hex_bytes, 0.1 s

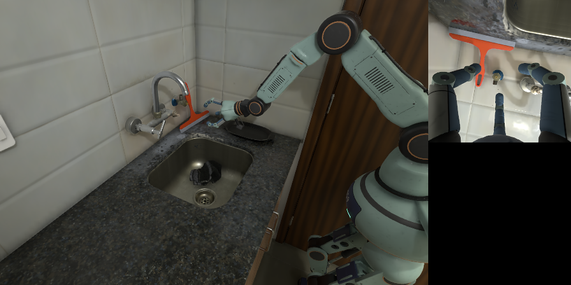R 0 504 959, -73 45 51, -66 -28 -70, 75, tips 0 -45 147, 39 23 146, -40 23 147. Camera 1480, 1 57 82, 100 -2 0

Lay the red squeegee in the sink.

72D7A589481F78A74979A800800800800800800800800800
